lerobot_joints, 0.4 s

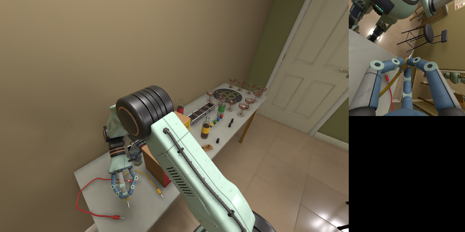R joints -12 40 93 22 93 -101, 329 167 210, -79 22 -57, -3 91 41, 11, tips 0 -15 145, 8 3 146, -13 9 145. Torso joints 306. Base. Head -38 38. Camera 38 157 771, 62 -49 -62, -62 -79 0
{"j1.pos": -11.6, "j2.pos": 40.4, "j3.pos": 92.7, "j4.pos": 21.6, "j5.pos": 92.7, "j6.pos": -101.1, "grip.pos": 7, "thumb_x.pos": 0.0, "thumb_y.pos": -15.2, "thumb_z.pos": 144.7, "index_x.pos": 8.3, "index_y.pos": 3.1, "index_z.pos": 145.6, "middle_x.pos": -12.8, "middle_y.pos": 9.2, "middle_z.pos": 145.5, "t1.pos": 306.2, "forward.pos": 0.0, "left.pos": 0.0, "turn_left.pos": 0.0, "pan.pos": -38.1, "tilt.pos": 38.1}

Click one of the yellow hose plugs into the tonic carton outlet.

{"j1.pos": -5.5, "j2.pos": 26.9, "j3.pos": 98.6, "j4.pos": 29.5, "j5.pos": 97.2, "j6.pos": -92.7, "grip.pos": 0, "thumb_x.pos": -1.0, "thumb_y.pos": -6.9, "thumb_z.pos": 140.8, "index_x.pos": 4.2, "index_y.pos": 0.3, "index_z.pos": 143.7, "middle_x.pos": -5.0, "middle_y.pos": 2.3, "middle_z.pos": 141.4, "t1.pos": 306.2, "forward.pos": 0.0, "left.pos": 0.0, "turn_left.pos": 0.0, "pan.pos": -38.1, "tilt.pos": 38.1}
